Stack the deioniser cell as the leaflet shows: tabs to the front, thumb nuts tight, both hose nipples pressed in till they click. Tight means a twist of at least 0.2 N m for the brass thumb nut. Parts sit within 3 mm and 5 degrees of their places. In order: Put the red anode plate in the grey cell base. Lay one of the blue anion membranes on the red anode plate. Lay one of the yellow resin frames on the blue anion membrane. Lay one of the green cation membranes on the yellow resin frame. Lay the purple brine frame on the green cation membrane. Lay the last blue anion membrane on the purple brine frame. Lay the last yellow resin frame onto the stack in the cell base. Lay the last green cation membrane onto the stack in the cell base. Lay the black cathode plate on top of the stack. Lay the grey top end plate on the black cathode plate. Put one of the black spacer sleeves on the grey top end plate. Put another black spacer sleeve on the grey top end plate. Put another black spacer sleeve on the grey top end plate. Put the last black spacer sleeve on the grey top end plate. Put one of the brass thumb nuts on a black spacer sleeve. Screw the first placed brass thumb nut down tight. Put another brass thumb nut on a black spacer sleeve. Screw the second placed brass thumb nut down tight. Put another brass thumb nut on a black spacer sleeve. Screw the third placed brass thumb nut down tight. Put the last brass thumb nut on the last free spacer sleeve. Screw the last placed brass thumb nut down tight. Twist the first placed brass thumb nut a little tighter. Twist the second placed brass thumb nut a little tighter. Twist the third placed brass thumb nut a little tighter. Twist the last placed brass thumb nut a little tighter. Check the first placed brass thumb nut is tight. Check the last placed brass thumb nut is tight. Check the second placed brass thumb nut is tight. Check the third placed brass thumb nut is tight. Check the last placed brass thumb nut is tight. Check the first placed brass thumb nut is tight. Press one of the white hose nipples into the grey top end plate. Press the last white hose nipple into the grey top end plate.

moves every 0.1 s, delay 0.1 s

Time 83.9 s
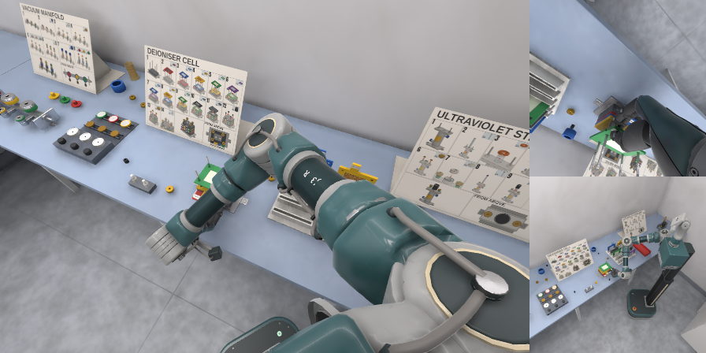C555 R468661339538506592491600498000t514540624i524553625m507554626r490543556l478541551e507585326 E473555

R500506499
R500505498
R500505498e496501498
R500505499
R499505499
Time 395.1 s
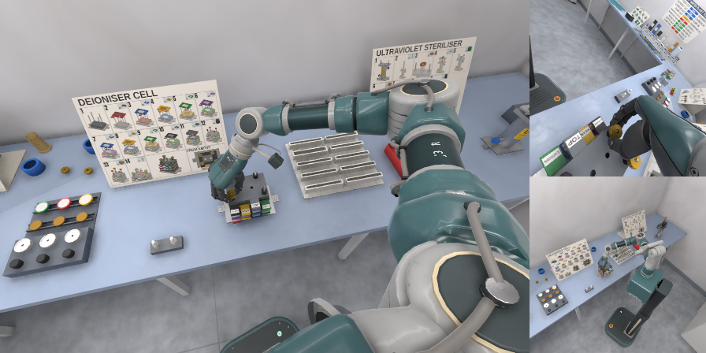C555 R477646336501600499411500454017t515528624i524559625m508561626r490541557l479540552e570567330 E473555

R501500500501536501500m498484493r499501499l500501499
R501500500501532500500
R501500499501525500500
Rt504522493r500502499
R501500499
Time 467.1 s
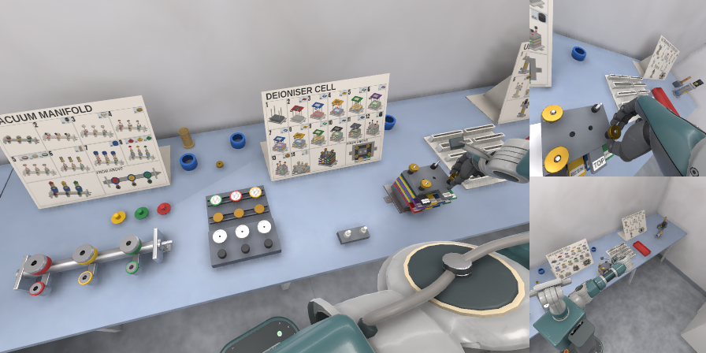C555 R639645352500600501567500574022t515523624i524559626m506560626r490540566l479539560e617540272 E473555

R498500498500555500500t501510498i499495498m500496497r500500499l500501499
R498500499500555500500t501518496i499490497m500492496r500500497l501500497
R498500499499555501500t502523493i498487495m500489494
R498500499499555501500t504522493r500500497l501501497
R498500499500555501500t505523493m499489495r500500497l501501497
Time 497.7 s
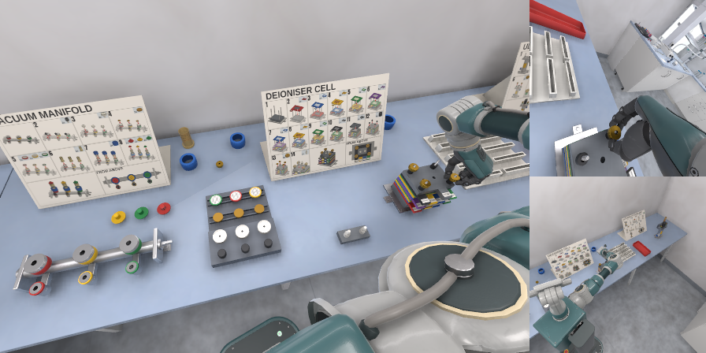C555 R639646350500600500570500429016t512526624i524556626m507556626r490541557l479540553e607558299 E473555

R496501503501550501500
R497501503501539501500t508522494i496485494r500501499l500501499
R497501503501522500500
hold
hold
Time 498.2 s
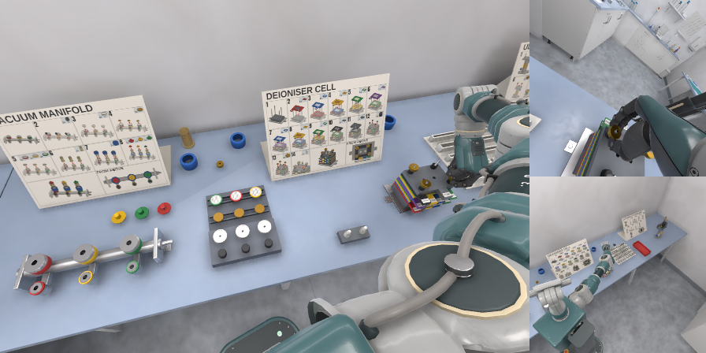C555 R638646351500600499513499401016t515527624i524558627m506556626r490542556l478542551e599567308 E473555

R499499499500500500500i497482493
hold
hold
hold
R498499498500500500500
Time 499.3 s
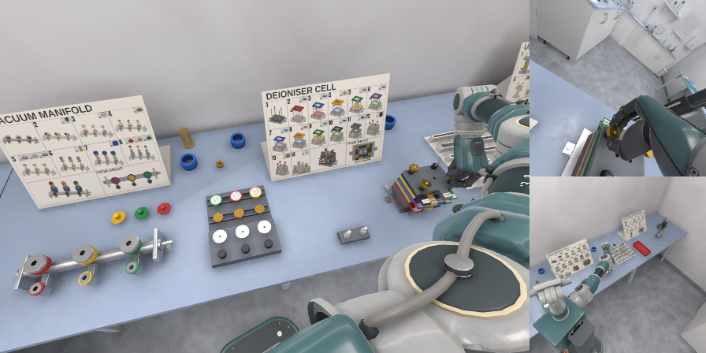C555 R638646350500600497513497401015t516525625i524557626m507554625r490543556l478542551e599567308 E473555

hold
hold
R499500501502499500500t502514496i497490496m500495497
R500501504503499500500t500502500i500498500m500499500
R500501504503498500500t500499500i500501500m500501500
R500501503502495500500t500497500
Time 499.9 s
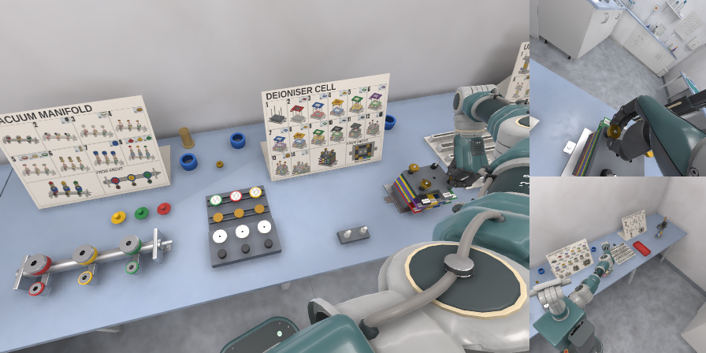C555 R638646350500600499514499401017t515526624i524559626m506556626r490543556l478542551e599567308 E473555

R501501502501481500500t501497500i499500499m500500499
R501501501501465499500t500496500i499500499m500500499
R501501500501453499500t500494500i499507499m500508499r500499502l500499502
R500500501500450500500t500497500i499509498m500511498r500499504l500499503
R500499501500449500500t499500500m501511498r500497505l501498506
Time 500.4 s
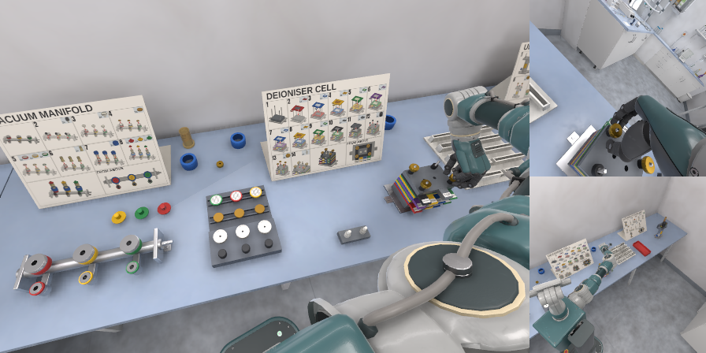C555 R639646351500600500559500419030t516520624i524566626m506564626r490542557l478541551e607558298 E473555

R499498499500450499500t500504500i500503499m501506499r500499506l501499503
R499498498500450499500i500499501m500500501
R499499498500451500500t500503500i500498501r500501503l500500502
R499499499500457500500m500497501r500500502
R499499499500466500500r500500502e506485482
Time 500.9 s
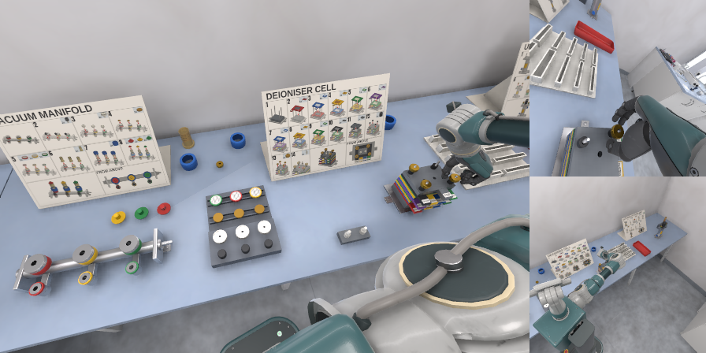C555 R639646352500600500600500492032t515524624i524570626m506570625r490541564l479540556e614546286 E473555

R499499499501476500500m500499500l500500502
R499499499501485500500
R499499499500493500500r500500501
hold
Rl501499501
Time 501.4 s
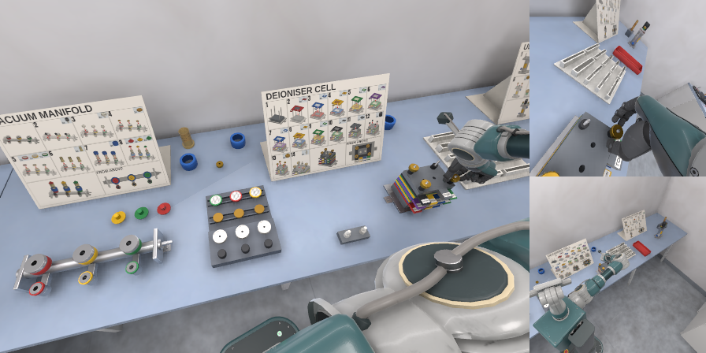C555 R638646352500600500597500523030t515524624i523569626m506569625r490540566l478540559e615543282 E473555

R499500499
hold
Rt500505500i500494500m500495500
R500499498
R500499498500501500500t500505500i500494500m500495500
R500499498500502500500t500502500i500494500m500495500
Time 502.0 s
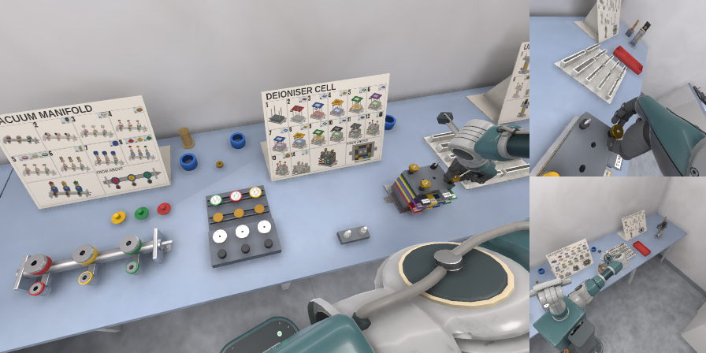C555 R638646351500600500597500523022t515527625i523564626m506565625r490540566l479539560e615543282 E473555

Rt499500500i500494500m500495500
R499499499500502500500i500494500m500494500
R499500498500511500500t500505499i500497499m500498499
R498500498501529500500t501515496i499495497m500495497r500500498l500500498
R498500498501544500500t502523493i498491496m499492495r500500497l500500497
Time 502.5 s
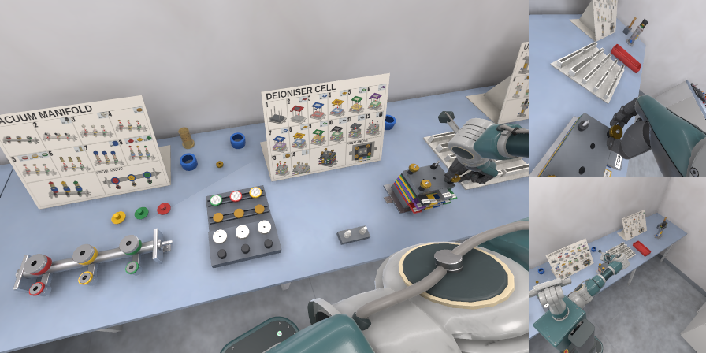C555 R639646351500600500599500512019t515527625i524559626m506561626r490540566l479539560e614545284 E473555

R498499498500551500500t502525492i498489496m499489495
R498499498500552501500t502523492m499488495r500500497l501500497
R498499498500552501500r500500497
R497499498500551501500l501501498
R497499498500551500500i497489496r499500497l500500498
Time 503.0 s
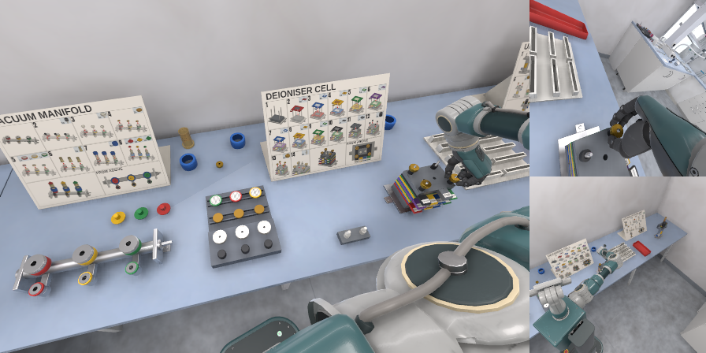C555 R638646351500600501573501431016t515530624i524559625m506562626r491540562l479539555e608557297 E473555

R496499498500542500500
R496499498500524501500m500487494r500500497l500500498
R496499498500508501500
hold
Rt503522492r500501498l500501499
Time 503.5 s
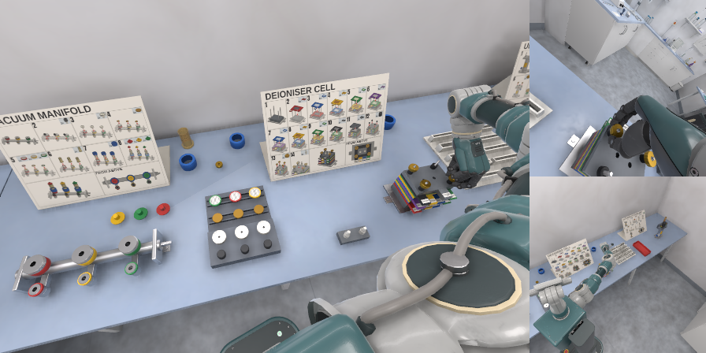C555 R638646351500600500533500405016t515530624i524559626m507562626r490540558l479540553e602563303 E473555

R498498498500500500500
hold
Rt504522492r499501499l500501499
hold
Rt503520494i498489496m498488495
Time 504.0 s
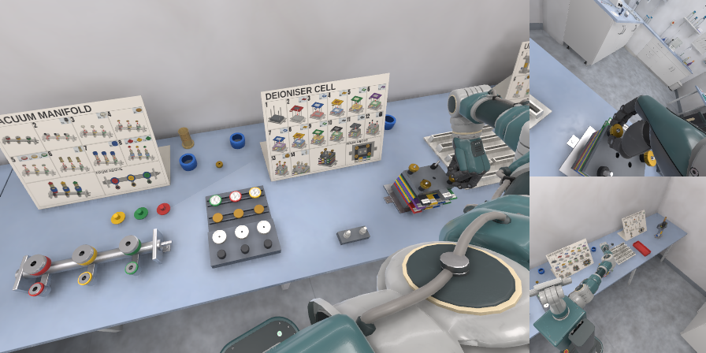C555 R638646351500600500532500405016t516530624i524559626m507562626r490542556l478541551e602564304 E473555

R497499499501498500500t501509498i499495499m499495498
R496499499501497500500t499500500i500501500m501500500r501499500l500499501
R495499500500496500500t500499500m501501500
R496500500500496500500t500498500i499501500m500501500
R498500500500484500500t499498499i499501499m500502499
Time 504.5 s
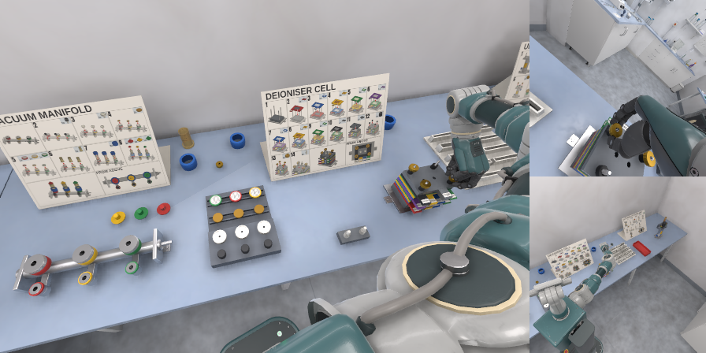C555 R638646351501600500535500406021t516528624i525563626m508565626r491541556l478540552e603563303 E473555

R499500499500466500500t499496499i499502499m500503499
R500499499500453500500t500496500i499506499m500505499r499500503l501500502
R500499499500449500500i499506499m499504500r500499504l501499505
R501499499500449500500t500499501i499505499m499502500r500500507
R500499499500450500500i500501500m499500500r500500505
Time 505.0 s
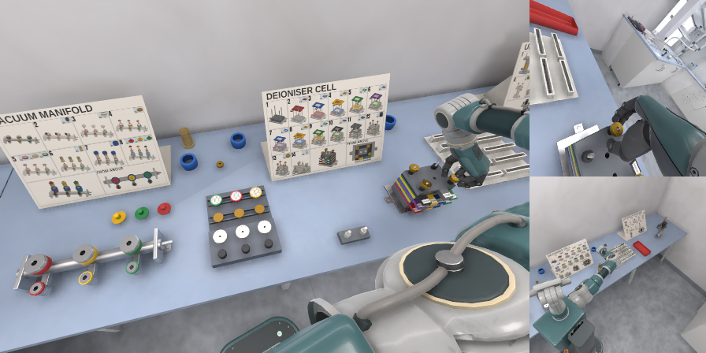C555 R638647351500600500588500452032t515524624i523571625m507570625r491540561l479539556e611553293 E473555

R500498499500450500500r500500502l500500502
R500498499500451500500i501498501r499500502l500500502
R500498499501456500500r500500502
R499499499501463500500i500499500l500500502e505486483
R499499499501474500500r500500502
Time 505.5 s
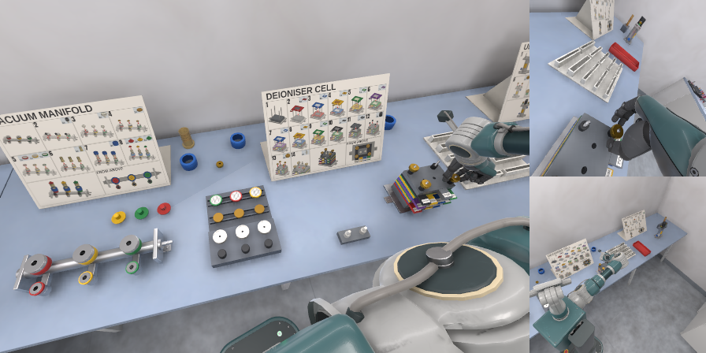C555 R638646351500600500596500528031t515524625i524569626m506570625r490540565l479539559e615541282 E473555

R499499500501483500500
R500500499500492500500
hold
R499499499500500500500
hold
hold
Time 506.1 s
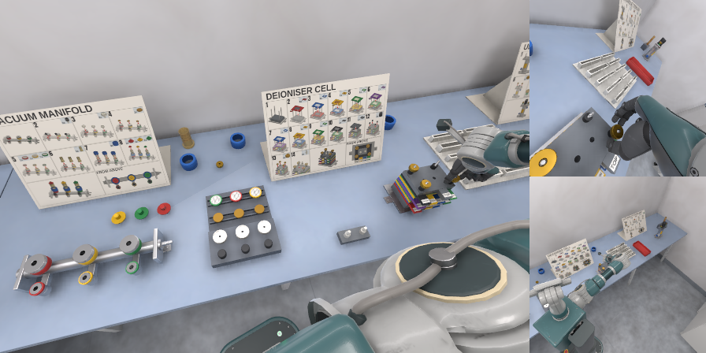C555 R638646352500600500590500543030t515524625i524569625m506570625r490540566l478539560e615540280 E473555

hold
hold
R500500499
R501500499
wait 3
Rt500505500i500496500m500496500
R500499498500501500500t500506500i500495500m500495500
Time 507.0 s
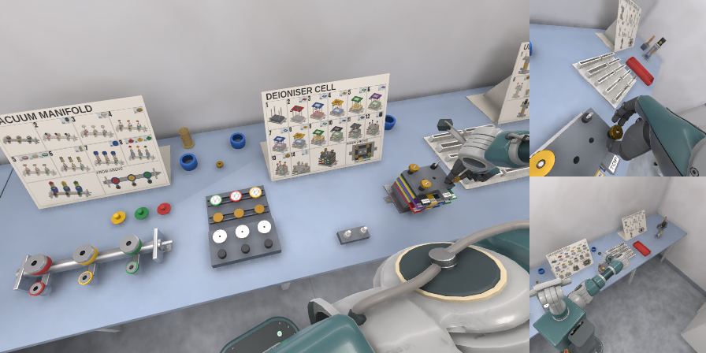C555 R639647352500600500590500543030t515524625i524569625m506570625r490540566l478539560e615540280 E473555

R500499498500502500500t500506500i500495500m500495500
Rt500500499i500494500m500495500
R500499499500502499500i500495500m500495500
R500499499501506499500i500494500m500495500
R499499499501524500500i500494500m500495500
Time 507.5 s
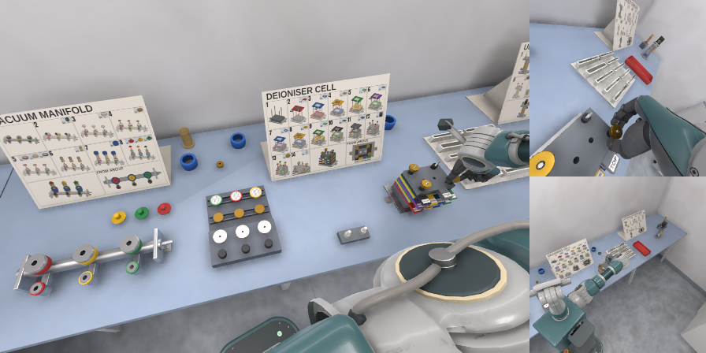C555 R639647351500600500592500540021t516525624i524561626m506562625r490540566l478539560e615540280 E473555

R499499499501544501500i500494500m500495500
R497500499500556501500t500507499i499498499m500498499r500500499
R497500498499559501500t502516496i498495497m500494496r500500497l501500498
R496500498499560501500t504524493i498492496m499490494
R497500497500560501500t504523493i498489496m499488494r500500497l501500497
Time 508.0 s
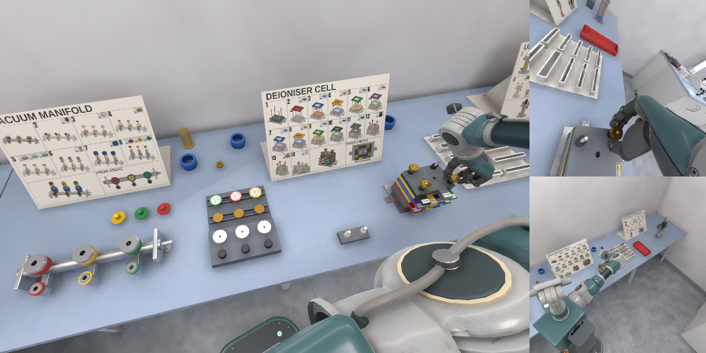C555 R639646351500600501593500462017t514527624i524558625m507561626r490540565l479539559e611552292 E473555

R496500497500559500500t504521494i498490496m499487494r500500497
R496499497500555500500t505520494r500500497l501500497
R495499498500537501500m499486493r500500497
Rr500500497l500500498
Rl500500498
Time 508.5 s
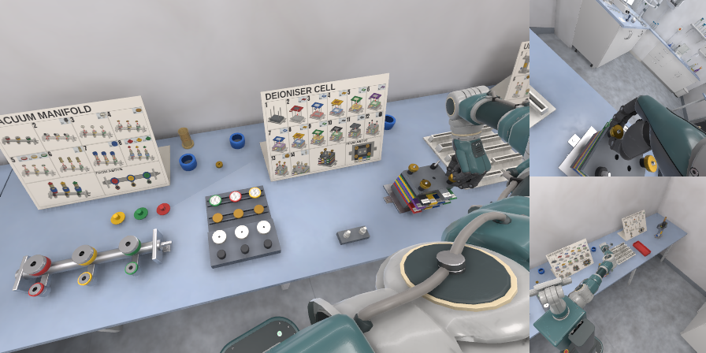C555 R638646350500600500534500406016t513529624i524557625m507562626r490540560l479539555e603564303 E473555

Rt507520493r500501497l500500498
hold
R498498498500500500500
Rt505520494r499501499l500501499
hold
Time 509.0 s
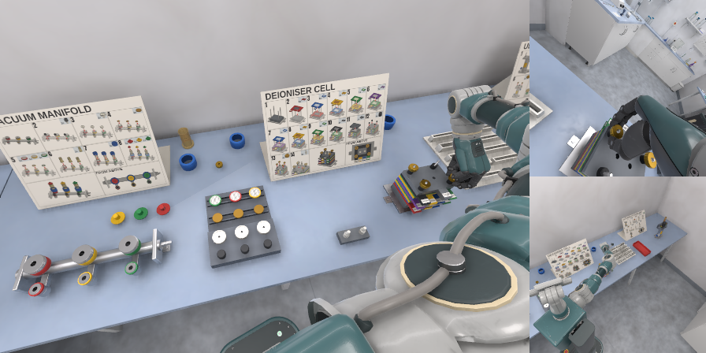C555 R638646351500600500533500406016t515529624i524557625m507561625r491540557l479539553e603564303 E473555

hold
R496499499t504512497i499494498m499491496
R495500500500498500500t501502500i500499500m500498500
R495500500500497500500t500499500i500501500m500501500
R496500500500493501500t500499500i499501500m500501500
R498500500501475500500t500498499i499501499m500501499
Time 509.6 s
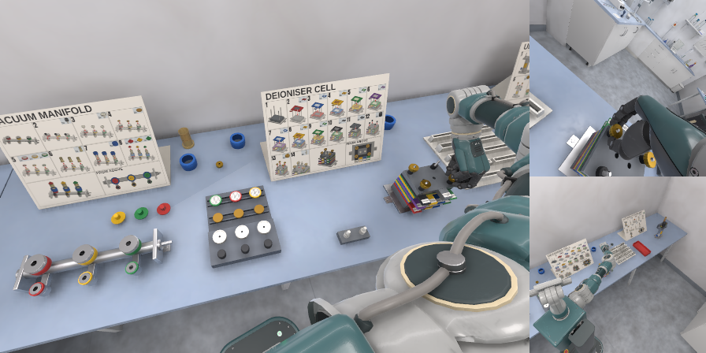C555 R638646351500600500536500407020t515527624i525561626m507564626r490541557l478540552e603564303 E473555

R499500499500455500500t500497499i499501499m500502499
R500499499500442500500t500494500i500508499m500507499r500500502l500499502
R501499499500439500500t500496501i499509499m499507500r500499504l501498503
R501498500500440499500t500499501i499508499m499504500l500499505
R500498499500442499500i499503500r500499506
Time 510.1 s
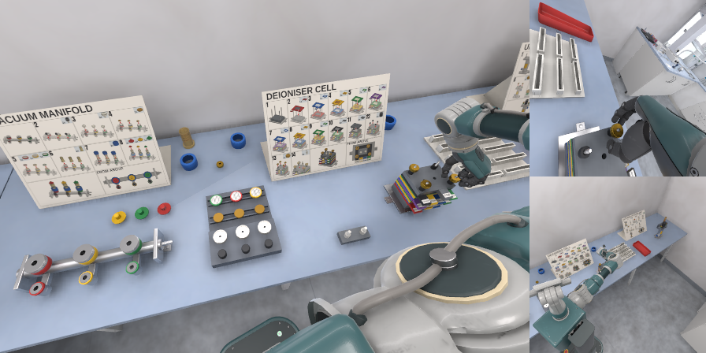C555 R639647351500600500592500460033t515522624i524570625m507570625r490540559l479539554e611553293 E473555

R500499499500449500500i500499501l500500502
R499499499500459500500r500501503l501500502
R500499499500472500500r500500502e503489489
R499499499501483500500r500500502l501500502
R499499499501492500500
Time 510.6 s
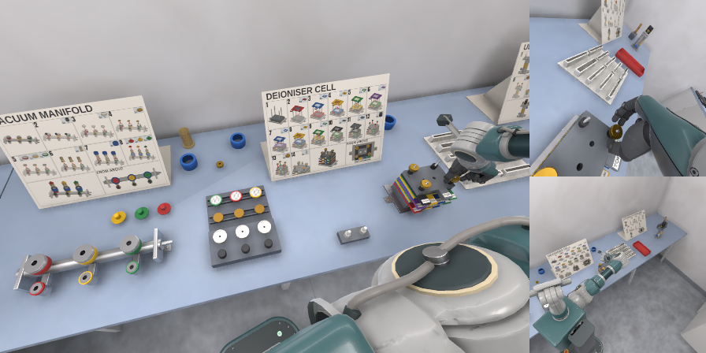C555 R639647351500600500595500532032t515524624i524570626m506570625r490540565l479539558e614540282 E473555

R499499499l500500501
hold
hold
R500499498
R501499498
hold
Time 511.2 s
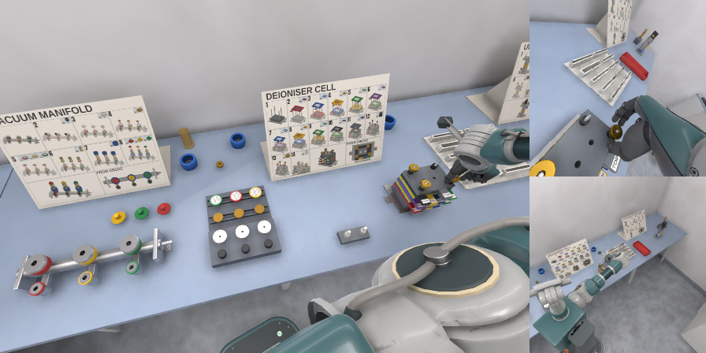C555 R639647351500600500594500534032t515524624i524570626m506570625r490540566l479539559e615540282 E473555

R500499498
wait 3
Rt500505500i500494500m500495500
hold
Rt500502500i500494500m500495500
Rt500499500i500494500m500495500
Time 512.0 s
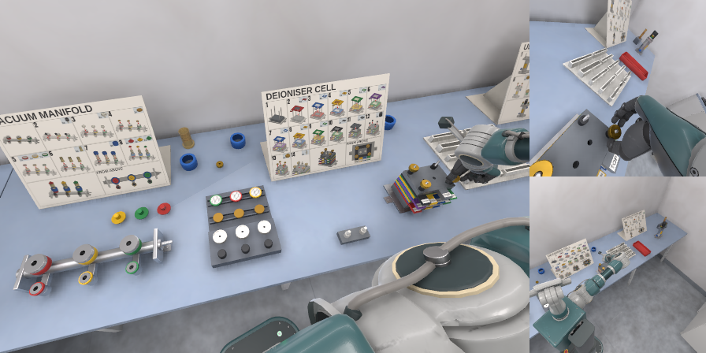C555 R639646351500600500594500534025t515525625i524565626m506566625r490540566l479539559e615539282 E473555

Ri500494500m500495500
Ri500494500m500495500
Ri500495500m500495500
Ri500499499m500495500
Rm500495500
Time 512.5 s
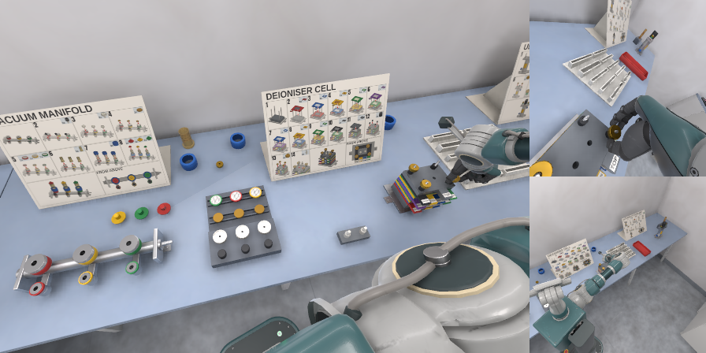C555 R639646351500600500594500534021t515523625i524559627m506559626r490540566l479539559e614539282 E473555

Rt500505499i499495498m500499499
Rt501511498i499492498m500497498r500501498l500500499
Rt501513497i498491498m500496497r500500497l501500497
hold
Rr500500497l501501497
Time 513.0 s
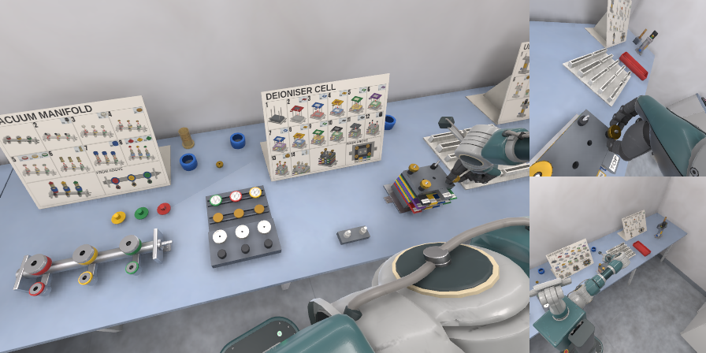C555 R639646351500600500594500534018t515525624i524558626m506558625r490540564l479539558e614539282 E473555

Rr500500497l501501497
hold
Rr500500497l500500498
hold
Rr500501497l500500498
Rt501513497i499490497m499494497l500501498
